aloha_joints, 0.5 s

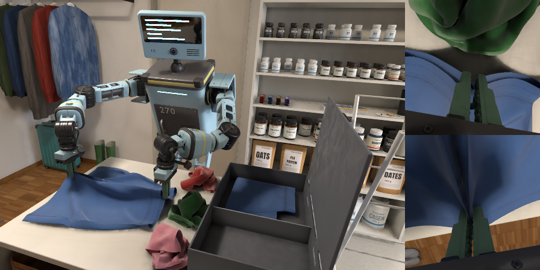R joints 110 30 -103 62 -86 76 -60, 625 -258 883, 0 0 -100, 100 5 0, 4. L joints 88 23 -61 67 63 -98 -50, 606 190 883, -1 0 -100, 100 5 -1, 7. Torso joints 444. Base. Camera 1412 606 1467, -89 -30 -35, -33 94 4
[1.540, 0.395, -1.073, 1.176, 1.094, -1.705, -0.868, 0.06, 1.916, 0.519, -1.798, 1.087, -1.493, 1.333, -1.053, 0.04, 0.444, 0.000, 0.000, 0.000]

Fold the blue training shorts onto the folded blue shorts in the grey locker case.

[1.560, 0.395, -1.063, 1.189, 1.104, -1.737, -0.859, 0.04, 1.940, 0.529, -1.790, 1.100, -1.486, 1.360, -1.051, 0.06, 0.444, 0.000, 0.000, 0.000]
